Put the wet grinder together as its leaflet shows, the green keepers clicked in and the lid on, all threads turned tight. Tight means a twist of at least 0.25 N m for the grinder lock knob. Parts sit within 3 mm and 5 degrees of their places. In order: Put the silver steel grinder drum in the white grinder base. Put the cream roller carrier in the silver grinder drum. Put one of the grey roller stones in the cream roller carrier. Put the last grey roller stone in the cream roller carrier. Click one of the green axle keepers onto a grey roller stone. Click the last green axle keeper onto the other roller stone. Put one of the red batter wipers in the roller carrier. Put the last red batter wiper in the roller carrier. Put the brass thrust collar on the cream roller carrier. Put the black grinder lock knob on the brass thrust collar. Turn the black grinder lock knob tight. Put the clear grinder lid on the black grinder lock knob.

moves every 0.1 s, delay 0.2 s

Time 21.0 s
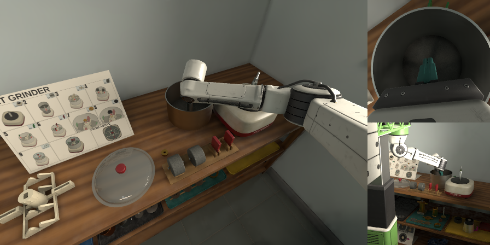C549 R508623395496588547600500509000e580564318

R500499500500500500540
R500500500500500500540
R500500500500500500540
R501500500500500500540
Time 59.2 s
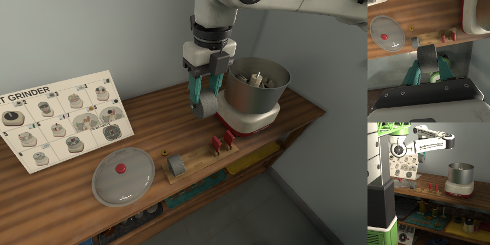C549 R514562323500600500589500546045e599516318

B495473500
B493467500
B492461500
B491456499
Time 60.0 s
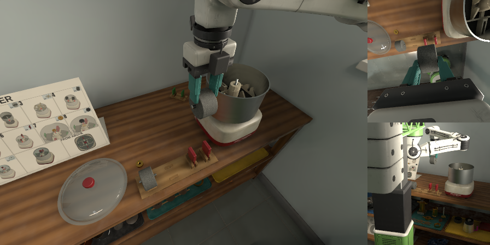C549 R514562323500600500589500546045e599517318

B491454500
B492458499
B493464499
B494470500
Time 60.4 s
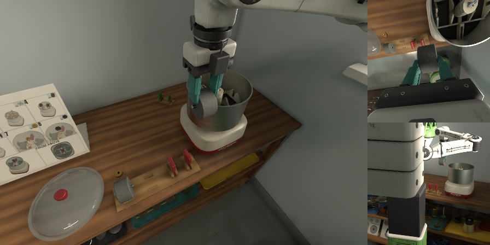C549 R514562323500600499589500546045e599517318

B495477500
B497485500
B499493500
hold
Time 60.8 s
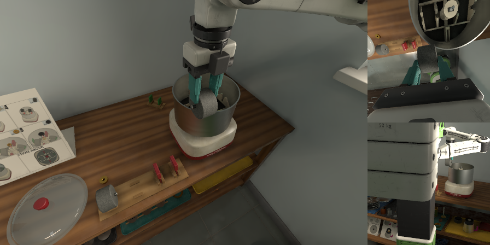C549 R514562323500600500589500546045e599517318

hold
hold
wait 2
R500498501500504500500
R499497502500510500500
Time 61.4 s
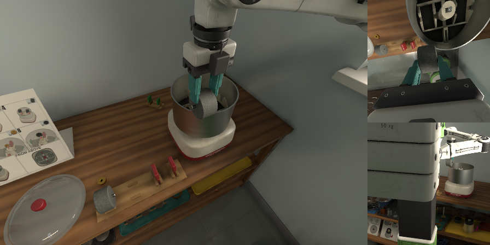C549 R514562323500600500589500546045e599517318

R498497505500518500500
R497496507499525500500
R497496508499529500500e497490500
R497496508500531500500e499489499
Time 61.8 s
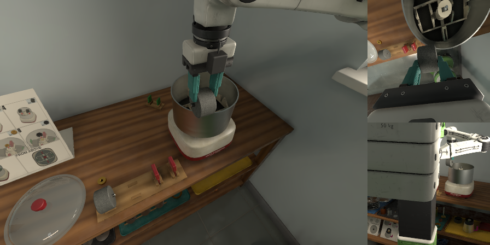C549 R513562324500600499596500528045e598515318

R497497508500531500500e498489499
R497497508499531500500e497492500
R497497509499531500500e497492500
R496497508500531500500e498489499
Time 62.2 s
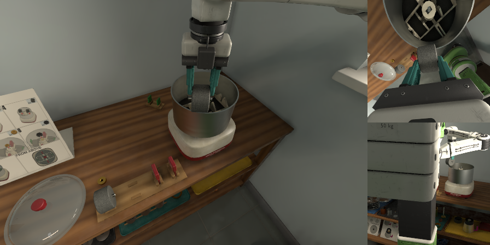C549 R512561328499600498599501484045e597511318

R496497508500531500500e498490499
R497497508499531500500e498491499
R497497509499532501500e498492499
R497497509500532501500e498492499
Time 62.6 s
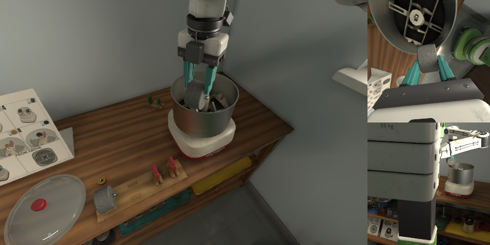C549 R510561332498600498581500442045e596508318

R497496509500531500500e497490499
R497497509500531500500e497491499
R497497509500531501500e497492499
R497497509500531501500e497491499
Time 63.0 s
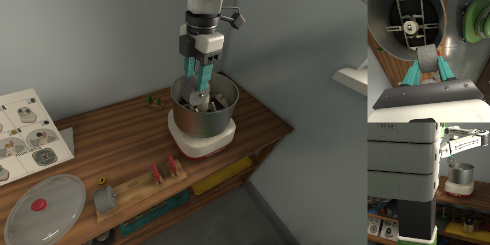C549 R509560335497600499547500412045e594504317

R497496508500531501500e496490499
R496497508500532501500e496491499
R497497509500532501500e495491499
R497497509500531501500e495491499
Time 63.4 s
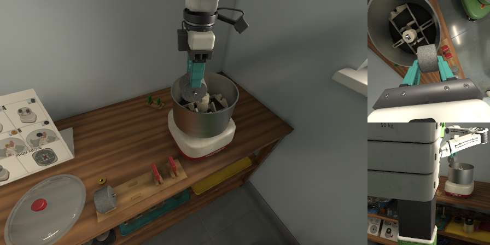C549 R507560339495600500503501400045e593501317

R497497509500531501500e495491499
R497496509500531501500e494490499
R497496509500531501500e494493500
R497497509501531501500e494505504
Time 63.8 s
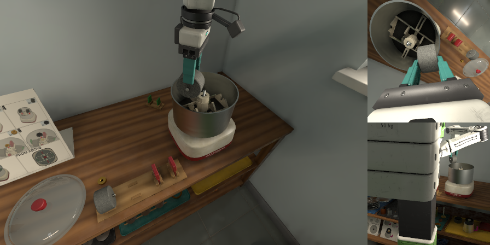C549 R506560343495600503458500409045e591497317

R497498509501531500500e496507504
R497501508500529501500e494502503
R498507506500523501500
R499516504500516500500
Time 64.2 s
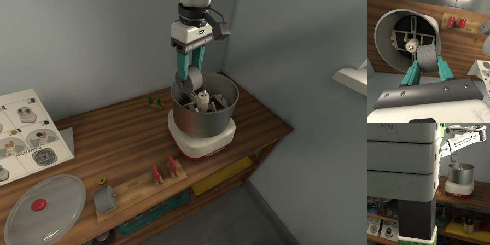C549 R505559347496600505423500437045e589499318

R500525502500508500500
R500529501
R500527500e500514504
R500522499e499510503
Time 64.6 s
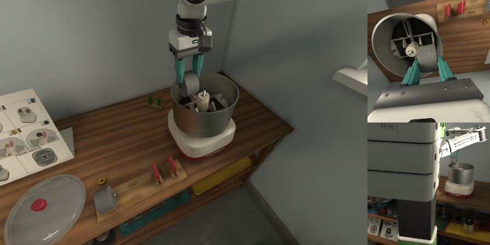C549 R504568349497600506412500453045e588504320

R500514499e499506502
R500508499
hold
R500499500500501500500
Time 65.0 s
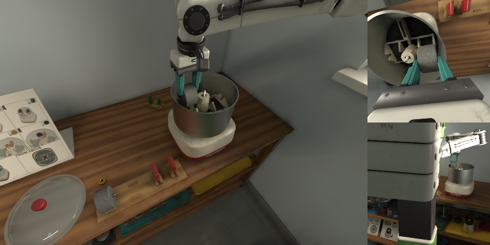C549 R504577349497600506412500453045e588507321

hold
hold
hold
hold
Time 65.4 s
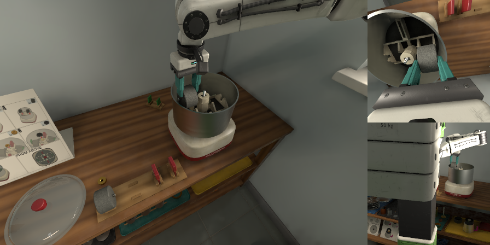C549 R504578349497600506411500454045e588507321

hold
hold
hold
R501498500
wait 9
R501498500
R502500500501500500500
R503502500
R502505500
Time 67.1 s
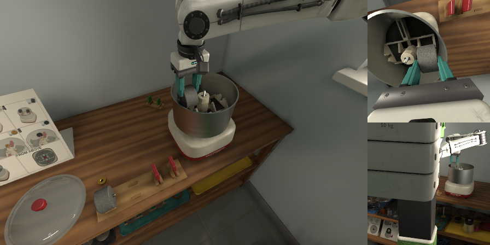C549 R505578349497600506411500454045e588508321

R501507500500501500500
R500509500
R500509500
R500507500
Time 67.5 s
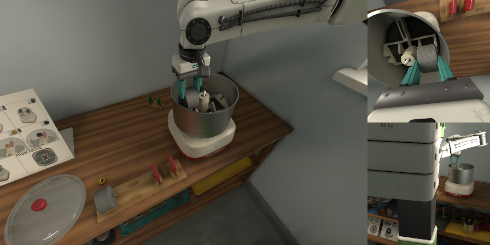C549 R505581349497600507411500455045e589510321

R500503500
R500500499
hold
hold
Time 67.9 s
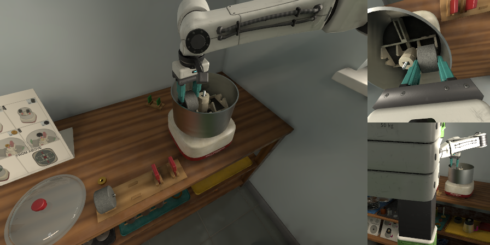C549 R505585349497600507411500455045e588511321

R501498500
hold
hold
R500502500
R500507499
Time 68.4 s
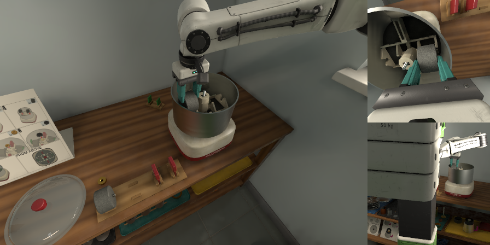C549 R505585349497600507411500455045e589512321

R500515499e498509502
R500520500e498510502
R500520500e498511502
R500516500e498510502
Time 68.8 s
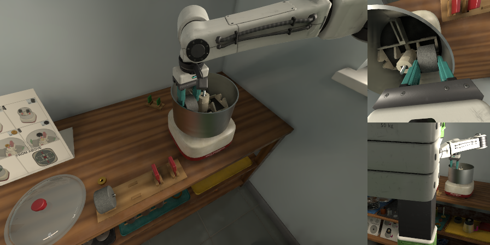C549 R505591349497600507411500455045e588515322

R500509500e500507501
R500504500e501502500
R501501499
hold
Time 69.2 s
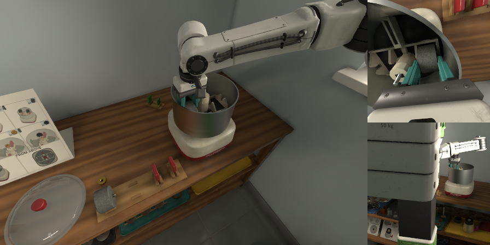C549 R505596349497600507411500455045e588518323

hold
hold
R500500500500500500510
R500500500500500500506
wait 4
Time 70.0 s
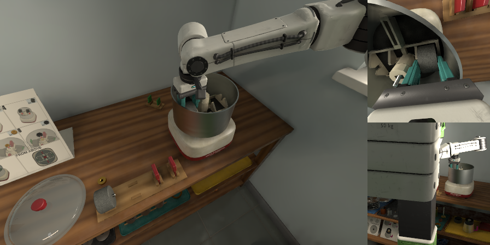C549 R505597349497600507411500455046e588518323

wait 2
R500494499
R500486499
R500474500
R499465500e502478496
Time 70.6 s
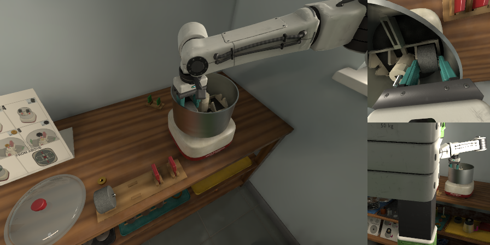C549 R505595349497600507411500455051e588517322

R497462497e499475496
R492464492e496478497
R484473484e489483500
R475482475499499499500e482487503
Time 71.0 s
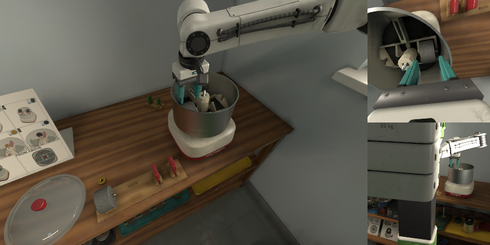C549 R504581348497600507411500455051e588508321

R467491468e473491506
R463497464e467497508
R462503462498500500500e465500508
R463508463e463503507
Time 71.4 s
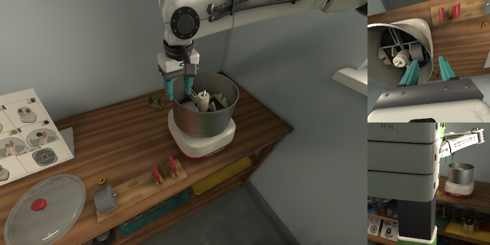C549 R493575337497600506411501454051e577504323

R464516464499499500500e462508507
R466522465499499499515e460511506
R467526467
R467528468499500500500
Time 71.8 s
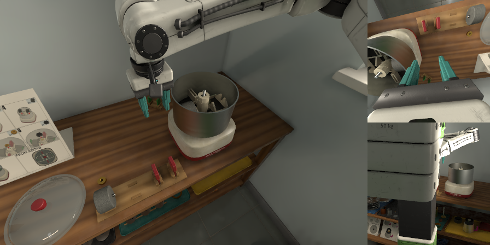C549 R478580322498600504412500453051e561507326

R467529468499499500500
R467529467499499500500e458520499
R468529467499500500500e457520496
R468529468499500500500e459520494
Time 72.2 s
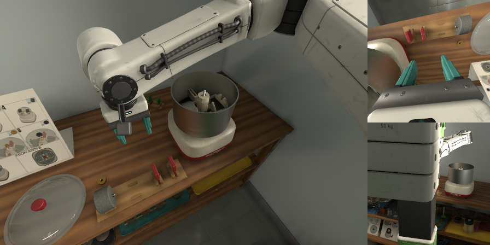C549 R464591308499600503412501453066e544515326

R467530468499499500500e458521491
R467529467499499500500
R468528468
R470526470499500500500
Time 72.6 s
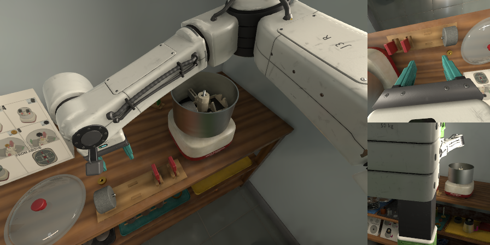C549 R450604295500600501412501452066e525524323

R476522475e471518486
R482516482e479510489
R490509490
R496504496
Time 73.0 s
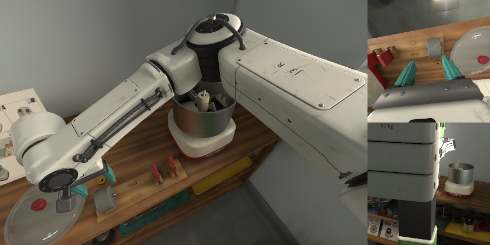C549 R439615283501600500412501452066e512532317

R499499499
hold
hold
hold
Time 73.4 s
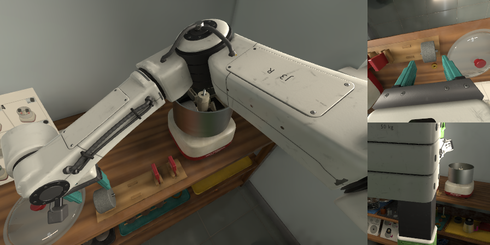C549 R437616281500600500412500452066e511532316

hold
R500504501
R500510501499500500500
R499519501499501500500
R499526501
R499527501500501500500
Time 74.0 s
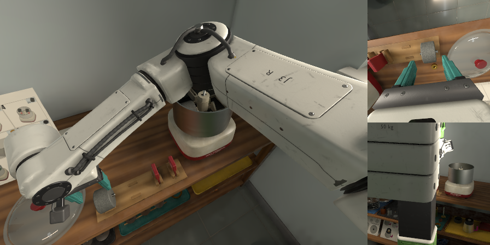C549 R437618281500600500412500452066e511535316

R500523500e497512496
R500516500
R500509500
R500504501
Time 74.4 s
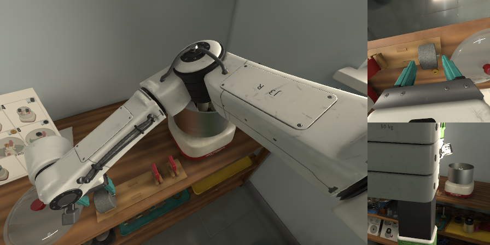C549 R436630282501600499412500453066e510541314

R500501500
hold
R501499500500500500460
R500499500500500500460
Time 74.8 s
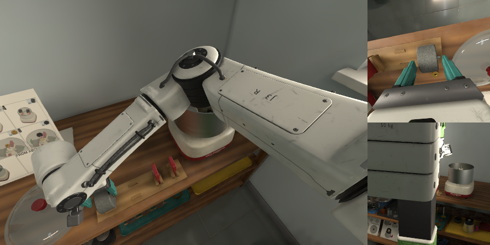C549 R436632282500600499412500453066e510542314

R500499500500500500460
hold
hold
hold
hold
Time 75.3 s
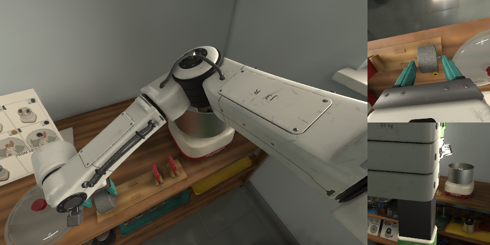C549 R436632282500600499412500453066e510542314

R500500500500500500460
R500500500500500500460
R500500500500500500460
R500500500500500500490
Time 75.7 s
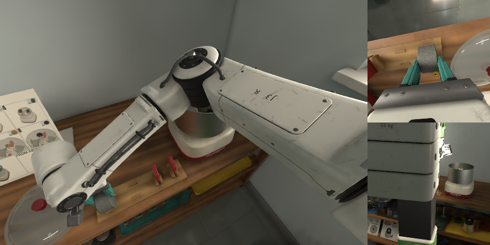C549 R436632282500600499412500453045e510542314

R500500500500500500490
R500500500500500500490
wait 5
R500494500
R501487500
R502475502
R506466506e511477509
R515458513501500501500e518470513
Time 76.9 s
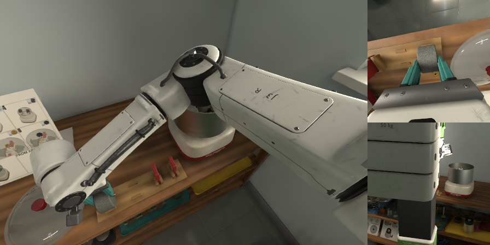C549 R437629282501600499412500453045e511540315

R523457520e530469517
R529458524501500501500
R532459527e539471515
R532458527501500500500e539469512
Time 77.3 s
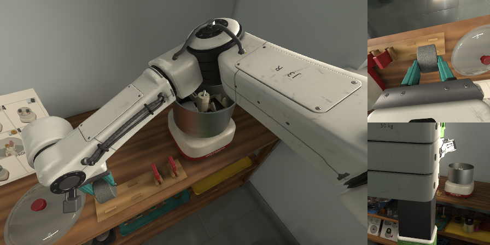C549 R444611288499600500412499453045e522527321

R532459527501501500500e540468509
R533460527501500500500e543472507
R533458528502500501500e544471504
R532458528e543472501
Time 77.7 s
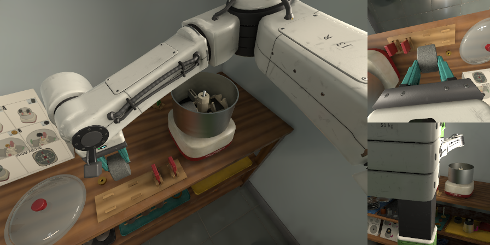C549 R457596299499600502411500454045e540516326

R532458528e542473498
R532458528501500500500e542476496
R533459527502500501500e541476493
R533461528e541478491
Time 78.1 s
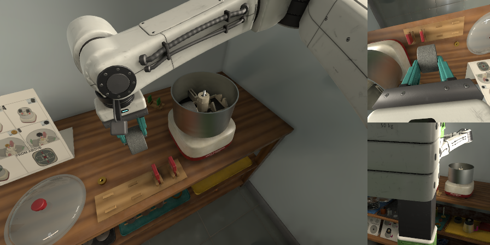C549 R471579311498600503411500454045e557505326

R534465530e540482490
R537473532501500500500e540489490
R540482534e541495490
R542490535502501501500e541500489
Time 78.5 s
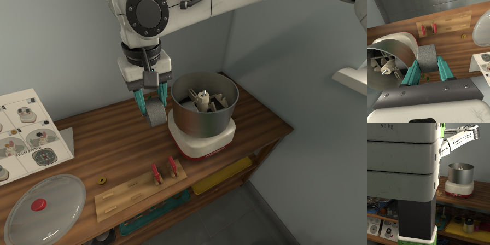C549 R485564323497600505411500454045e575498322

R543494537e540503488
R545496537e537506488
R545496537501500500500e535506487
R544496537502500501500e531505487
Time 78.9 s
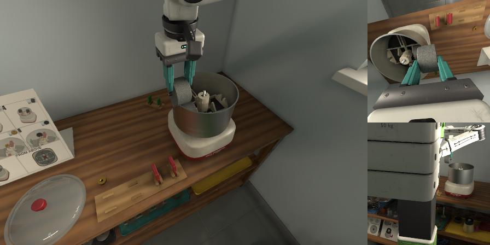C549 R503561338496600507411499454045e591499317

R544496537e528505487
R543498535501500500500e523506489
R540500533501500500500e519508491
R532507526e514509494
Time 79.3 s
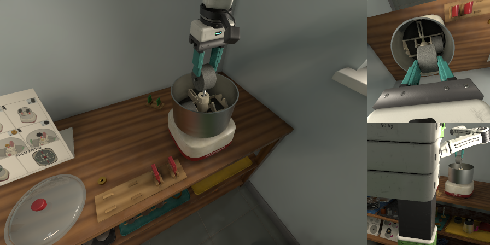C549 R521560354495600508411499454045e603502312

R522516518501500500500e510512497
R511525508e507516500
R504529503e504518502
R500527500e502515502
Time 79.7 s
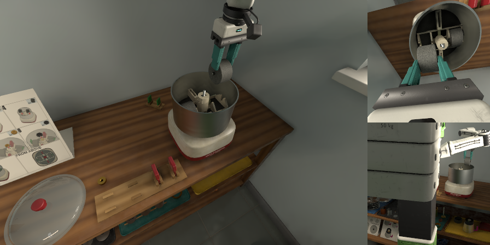C549 R533565364495599509411500454045e608507311

R499522499e500510502
R499514499
R500507499
R500502499
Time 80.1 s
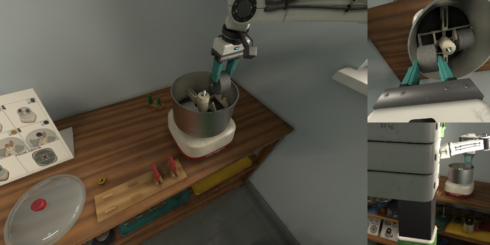C549 R533577364495599510411500454045e608513312

hold
R500498500
hold
hold
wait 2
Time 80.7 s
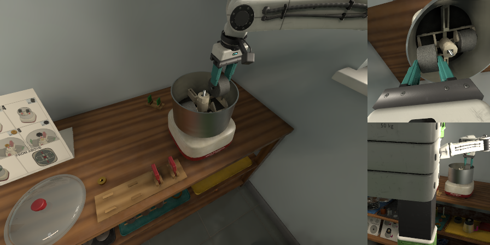C549 R533578364495599509411500454045e608513312

hold
R501498499501501500500
R501499498
R501500497501501501500
R501504497
R501507498
R500509499
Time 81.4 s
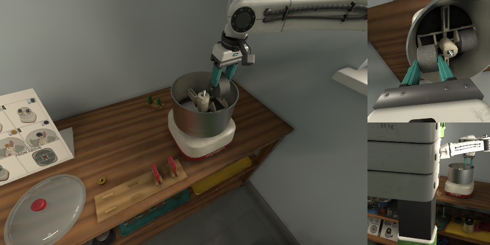C549 R534579364494599511411500455045e610514311

R500509499
R500507499
R500503500
R500500500
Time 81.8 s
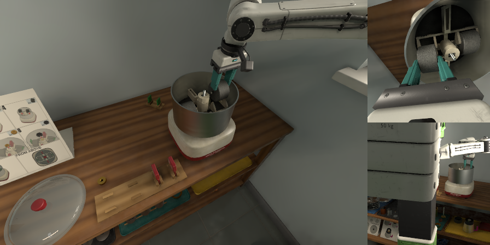C549 R534584363494599511411500455045e610517311

hold
hold
hold
R500502500
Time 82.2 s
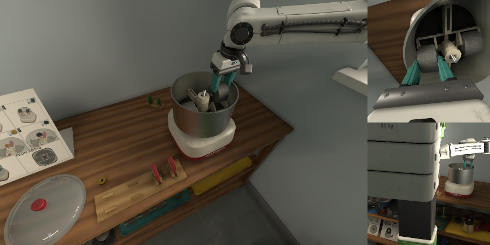C549 R534585363494599511411500455045e610517311

R500507500
R500515500
R500520500e500510501
R500520499e498509502
R500516499e499507501
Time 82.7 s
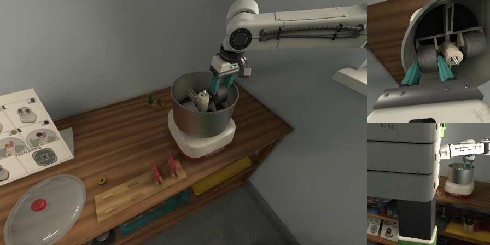C549 R534590363494599511411500455045e610521312

R500510499
R501505500
hold
hold
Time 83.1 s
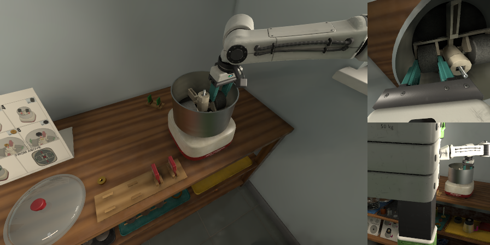C549 R534596363494599511411500455045e609523312

hold
R500500499500500500510
R500500499500500500506
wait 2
R500500500
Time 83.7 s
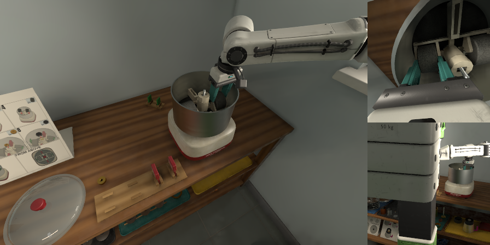C549 R534596363494599511411500455051e609523312

hold
hold
hold
hold
hold
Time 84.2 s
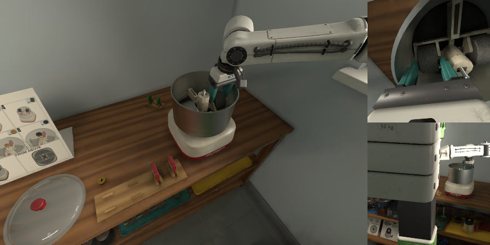C549 R534596363494599511411500455051e609523312

R500494500
R500487500
R500476500
R500467499
R500462500e499475498
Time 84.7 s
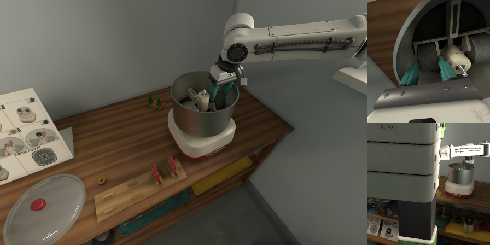C549 R534593363494599511411500455051e610521312

R500463500
R500471500
R500482499
R500492500
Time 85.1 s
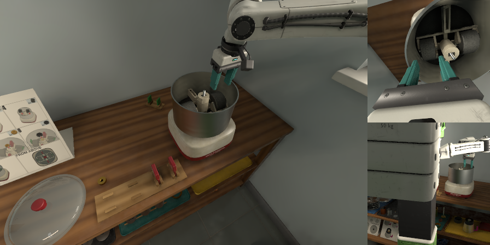C549 R534578363494599511411500455051e610513311

hold
R500499500
hold
hold
